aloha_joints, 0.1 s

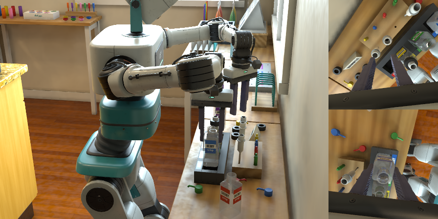R joints 111 37 -105 128 -78 79 1, 330 -122 155, 0 -1 -100, -100 7 0, 49. L joints 94 24 -85 101 96 -96 -148, 422 65 180, -1 0 -100, -72 -70 1, 40. Torso joints 360. Base. Camera 350 -1473 815, -12 92 -38, 99 12 -2
[1.642, 0.425, -1.484, 1.767, 1.669, -1.675, -2.589, 0.31, 1.932, 0.654, -1.838, 2.227, -1.369, 1.371, 0.015, 0.38, 0.360, 0.000, 0.000, 0.000]

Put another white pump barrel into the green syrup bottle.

[1.635, 0.434, -1.509, 1.715, 1.641, -1.652, -2.567, 0.31, 1.926, 0.650, -1.838, 2.228, -1.371, 1.365, 0.026, 0.34, 0.362, 0.000, 0.000, 0.000]
